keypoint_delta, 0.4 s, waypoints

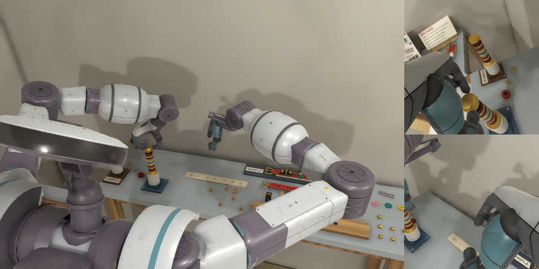R -28 839 1163, -43 90 -1, -4 -1 100, 29, tips 24 24 133, 25 93 135, 9 54 93. L -293 907 1228, 0 100 1, 99 0 -12, 22, tips 25 -28 134, 25 -88 135, 8 -54 93. Camera 1934, -4 57 82, 100 7 0

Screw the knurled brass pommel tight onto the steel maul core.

R499500500500501505500501496t500500500m500500500 L499501500495500499504500498t499496499i500504500m500500500
